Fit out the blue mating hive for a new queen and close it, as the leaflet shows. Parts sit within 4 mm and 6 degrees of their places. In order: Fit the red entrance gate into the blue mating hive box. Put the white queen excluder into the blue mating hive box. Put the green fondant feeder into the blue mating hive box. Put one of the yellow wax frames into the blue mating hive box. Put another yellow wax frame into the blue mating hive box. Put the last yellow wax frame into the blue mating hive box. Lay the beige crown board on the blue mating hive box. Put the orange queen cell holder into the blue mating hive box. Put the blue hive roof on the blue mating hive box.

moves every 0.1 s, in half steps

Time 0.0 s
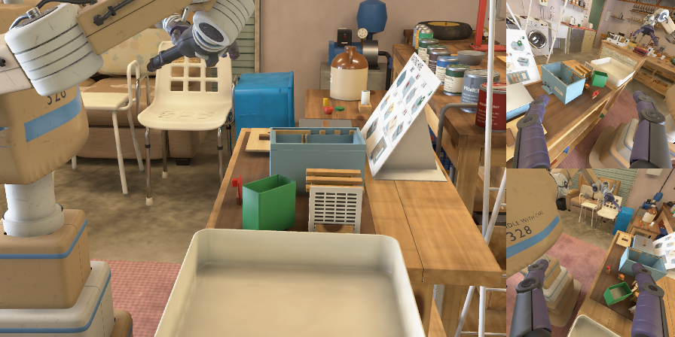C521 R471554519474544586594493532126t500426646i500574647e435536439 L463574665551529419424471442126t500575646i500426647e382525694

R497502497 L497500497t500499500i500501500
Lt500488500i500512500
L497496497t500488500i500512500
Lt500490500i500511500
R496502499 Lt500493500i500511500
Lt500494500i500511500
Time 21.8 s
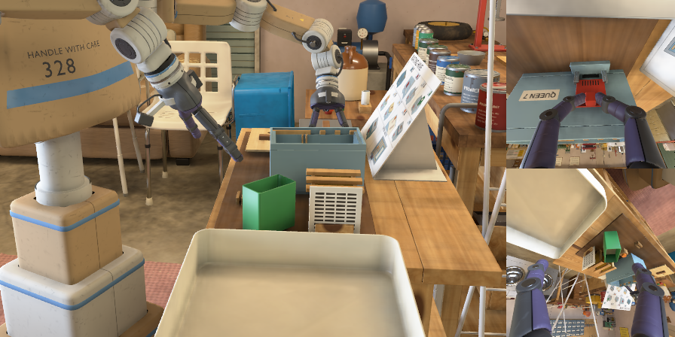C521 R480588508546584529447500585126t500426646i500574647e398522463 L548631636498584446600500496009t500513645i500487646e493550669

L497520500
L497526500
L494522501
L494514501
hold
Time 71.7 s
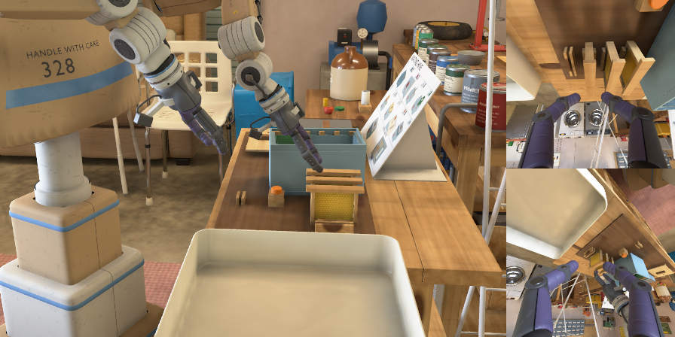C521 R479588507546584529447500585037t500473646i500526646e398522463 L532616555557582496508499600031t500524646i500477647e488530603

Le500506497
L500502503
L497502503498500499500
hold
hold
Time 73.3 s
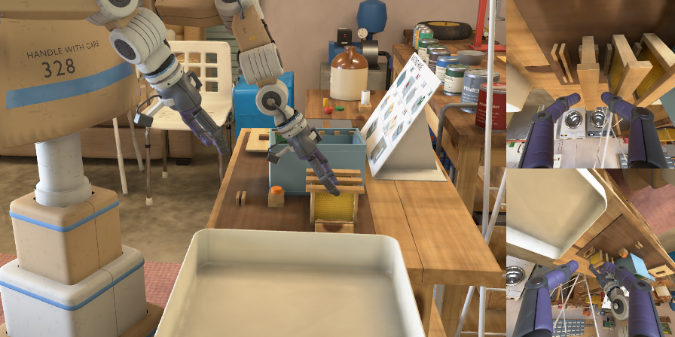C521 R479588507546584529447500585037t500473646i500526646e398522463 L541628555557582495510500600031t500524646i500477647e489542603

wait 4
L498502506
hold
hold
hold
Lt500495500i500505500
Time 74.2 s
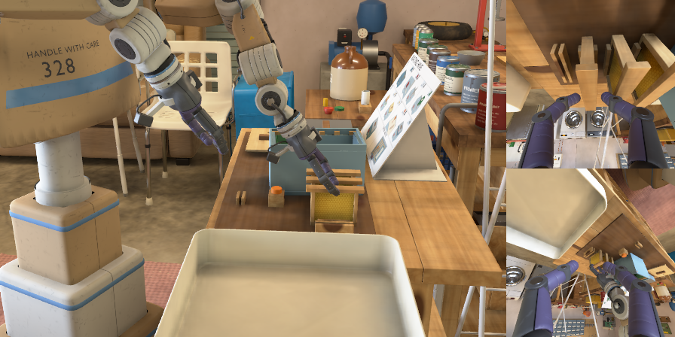C521 R479588507546584529447500585037t500473646i500526646e398522463 L541629555557582495510500600031t500524646i500477647e489542603

hold
Lt500495500i500505500
Lt500495500i500505500
Lt500495500i500505500
Lt500499500i500501500
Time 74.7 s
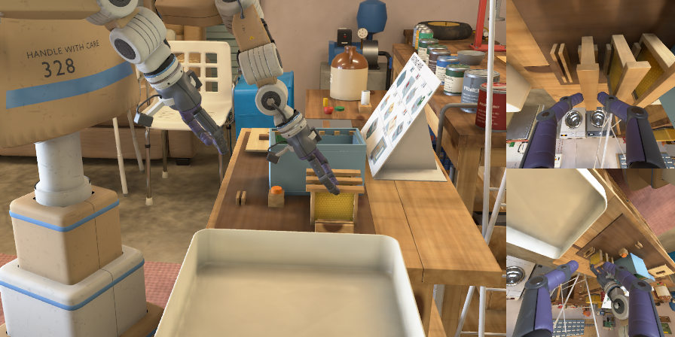C521 R479588507546584529447500585037t500473646i500526646e398522463 L541629555557582495510500600019t500518647i500482647e489542603

Lt500496498i500508497
Lt500492496i500514494
Lt500489495i500517493
hold
L497488503
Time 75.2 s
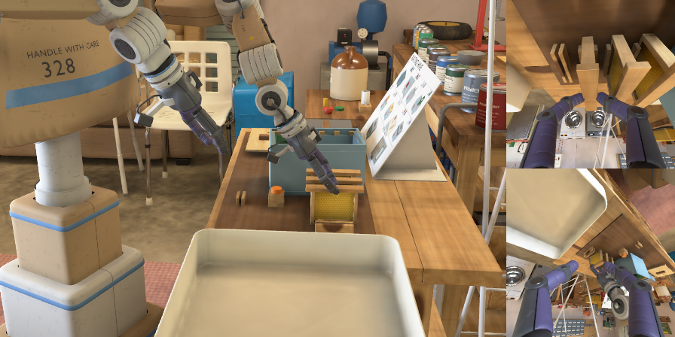C521 R479588507546584529447500585037t500473646i500526646e398522463 L541629555557582495510500600016t500517645i500483646e489542603

L497464503
L499442502
L499428502
L499416502500512500500
L499404504500532500500
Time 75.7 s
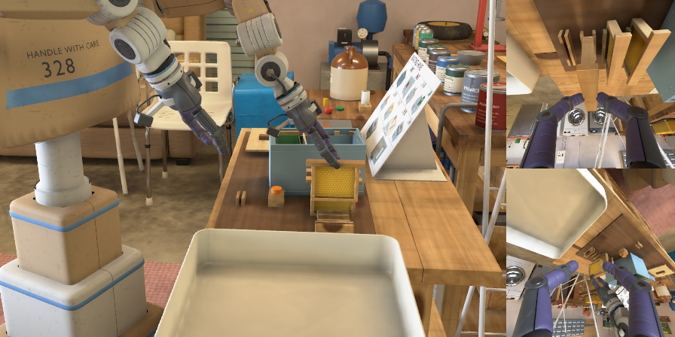C521 R479588507546584529447500585037t500473646i500526646e398522463 L541611555557582491516500599016t500517645i500483646e490532607

L502402514500550500500e517418585
L504416524499558502500
L510436542499562502500
L517450565500566500500
L524466591500564500500e511506650
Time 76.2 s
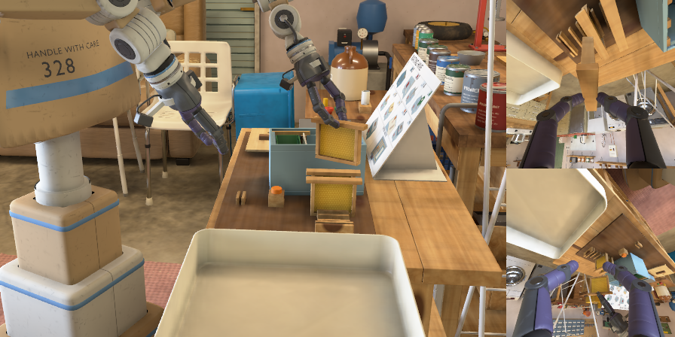C521 R479588507546584529447500585037t500473646i500526646e398522463 L543593564545582464563499578016t500516645i500483646e494518635

L531480612500562500500
L535492623499558502500
L536498628500556500500
L532500626500554500500e487530571
L532502620500558500500e495526535
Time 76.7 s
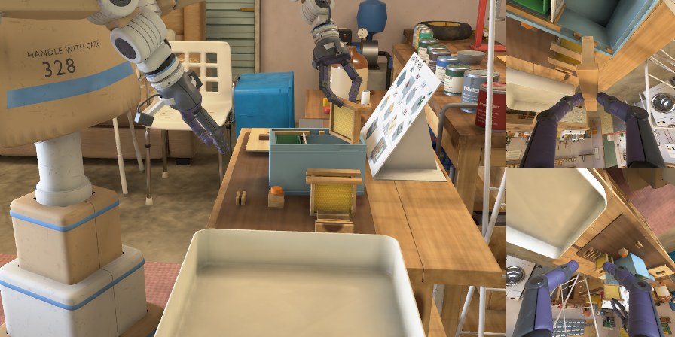C521 R480588508546584529447500585037t500473646i500526646e398522463 L551591595522582447593500538016t500516645i500483646e492524666

L529504605502560501500e509516489
L524504586502556501500e522506443
L516506564500546500500e524508425
L508512537500530497500e523516436
L502516520501518498500e516514451
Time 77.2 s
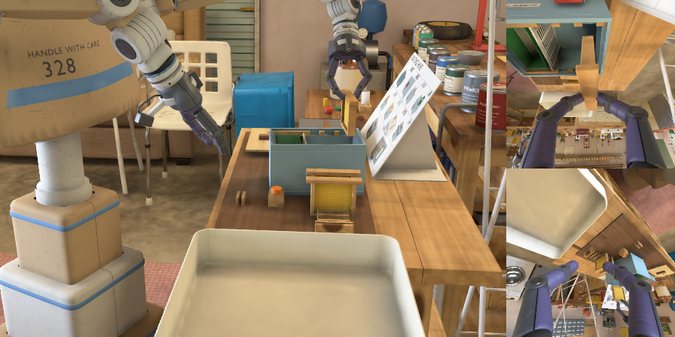C521 R480588508546584529447500585037t500473646i500526646e398522463 L556593613500581442600500500016t500516645i500483646e495528659

L497510507
hold
hold
hold
hold
hold
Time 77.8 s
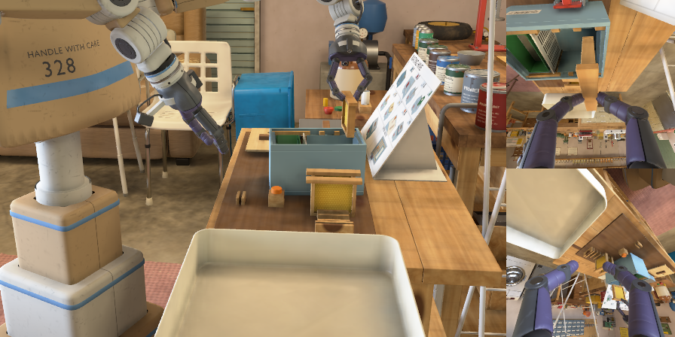C521 R480588508546584529447500585037t500473646i500526646e398522463 L556594614499582443600500498016t500516645i500483646e496529656

L493500497
L491500495
hold
L494500498
hold
hold
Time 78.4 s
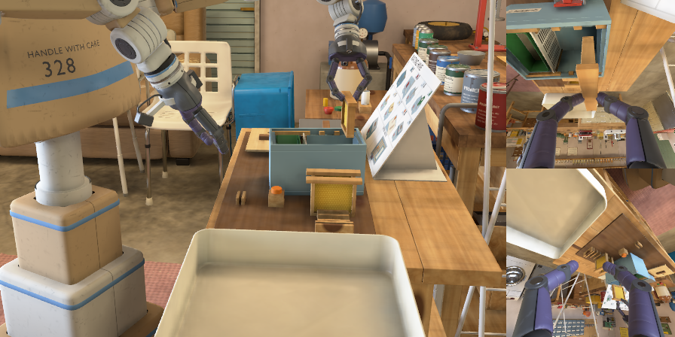C521 R480588508546584529447500585037t500473646i500526646e398522463 L556594613499582443600500498016t500516645i500483646e496528657

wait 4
L496504499
L495522496501500496500
L495544496502502491500
L494570498501502486500
L496582499500500484500
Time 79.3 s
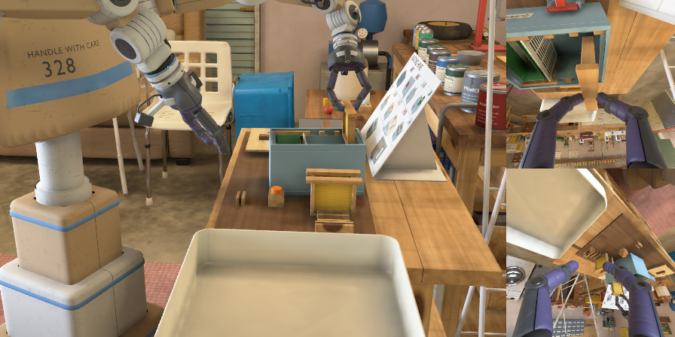C521 R480588508546584529447500585037t500473646i500526646e398522463 L556602613502582443600495497016t500516645i500483646e496533661

L494574501500498484500
L494560501498500486500
L496540499499500492500
L496528499
L497520497
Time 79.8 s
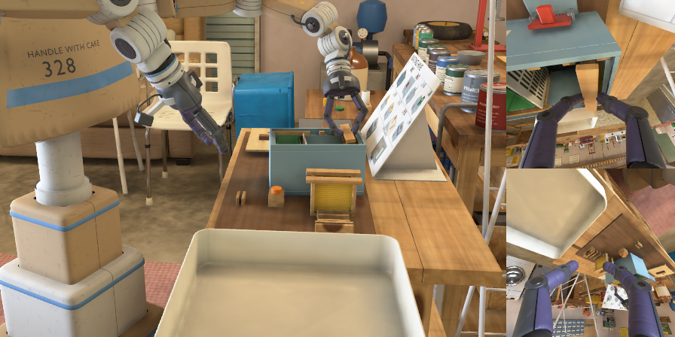C521 R480588508546584529447500585037t500473646i500526646e398522463 L556616613509582443599487497016t500516645i500483646e495540666

L496518499
L496510499
hold
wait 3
L497500500
hold
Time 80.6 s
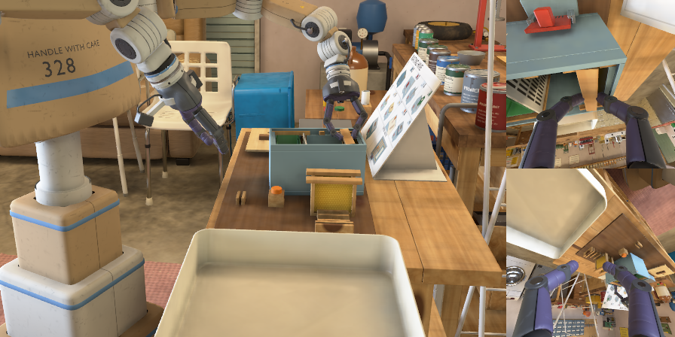C521 R480588508546584529447500585037t500473646i500526646e398522463 L556618613509582443599487497016t500516645i500483646e495542666

L497500500
hold
L497500500
hold
Lt500495499i500509497
Lt500501500i500501500
Lt500502500i500498500
Lt500504500i500497500
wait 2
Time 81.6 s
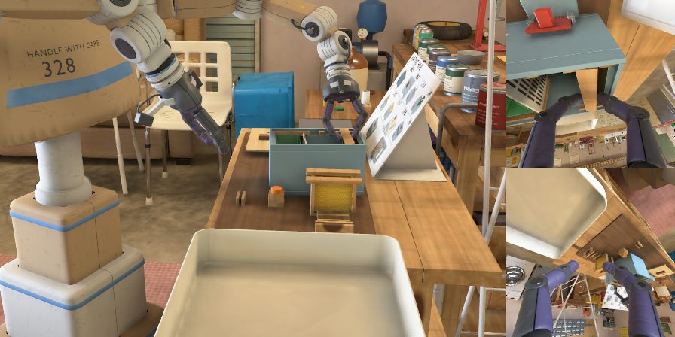C521 R480588508546584529447500585037t500473646i500526646e398522463 L556618613509582443599487497020t500517645i500480647e495542666

hold
Lt500504501
L497500500
L497496500t500505501
L497492500t500505501
L497488497t500505501
